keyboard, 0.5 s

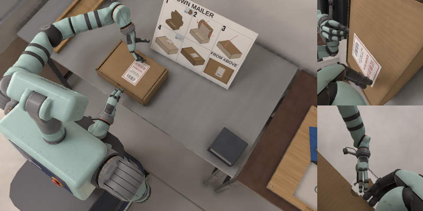R -180 1253 498, 36 58 73, 27 -81 51, 24, tips 13 21 105, 18 58 105, 3 57 105. L -68 1207 689, 74 67 -1, 23 -25 94, 77, tips 13 6 105, 18 -81 107, 4 -85 105. Base. Camera 1318, -1 94 34, 100 1 0

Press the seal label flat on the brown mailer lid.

R> d5 f24 w10 q1 l1 L> a5 f14 s6
